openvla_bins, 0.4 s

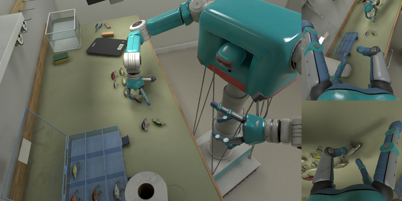R -71 -26 1109, 4 68 73, -74 51 -44, 33, tips 0 -23 123, 95 0 110, 0 23 123, -95 0 110. L 199 78 651, -80 0 61, 43 -70 57, 36, tips 0 25 123, 95 0 110, 0 -25 123, -95 0 110. Camera 801, -7 -70 -71

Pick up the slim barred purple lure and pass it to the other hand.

128 132 133 128 129 129 67 128 128 128 128 128 128 128 128 128 128 128 128 128 128 128 128 128 128 73 128 128 128 128 128 128 128 128 128 128 128 128
